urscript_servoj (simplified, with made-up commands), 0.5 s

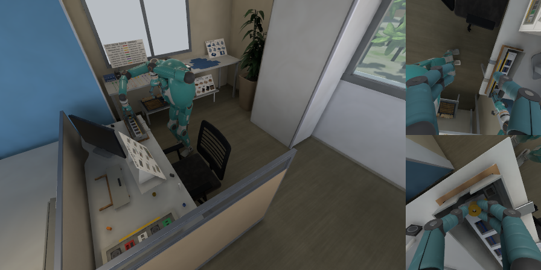R joints 85 40 -86 76 -93 71 97, 526 -130 803, 0 -1 -100, -74 67 -1, 13, tips 0 -16 145, 12 14 146, -12 14 146. L joints 101 82 -61 121 -65 100 60, 355 237 1119, 1 0 -100, 100 -9 1, 73, tips 0 46 145, 12 -44 147, -12 -44 147. Torso joints 477. Base. Camera 1056 1437 1815, -54 -52 -66, -68 73 -3
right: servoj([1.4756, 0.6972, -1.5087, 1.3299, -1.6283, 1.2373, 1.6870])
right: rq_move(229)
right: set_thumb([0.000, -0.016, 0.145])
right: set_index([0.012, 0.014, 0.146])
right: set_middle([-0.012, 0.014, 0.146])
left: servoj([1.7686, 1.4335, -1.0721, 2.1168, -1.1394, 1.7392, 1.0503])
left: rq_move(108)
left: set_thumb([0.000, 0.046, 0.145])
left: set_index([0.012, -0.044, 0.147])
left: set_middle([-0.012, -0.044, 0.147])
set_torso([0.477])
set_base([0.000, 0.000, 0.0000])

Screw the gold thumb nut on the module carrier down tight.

right: servoj([1.4646, 0.7090, -1.4932, 1.3501, -1.6450, 1.2410, 2.1999])
right: rq_move(255)
right: set_thumb([0.000, 0.004, 0.135])
right: set_index([0.012, -0.002, 0.139])
right: set_middle([-0.012, -0.001, 0.139])
left: servoj([1.7687, 1.4326, -1.0721, 2.1176, -1.1394, 1.7393, 1.0518])
left: rq_move(106)
left: set_thumb([0.000, 0.046, 0.146])
left: set_index([0.012, -0.045, 0.147])
left: set_middle([-0.012, -0.045, 0.147])
set_base([0.000, 0.000, -0.0002])
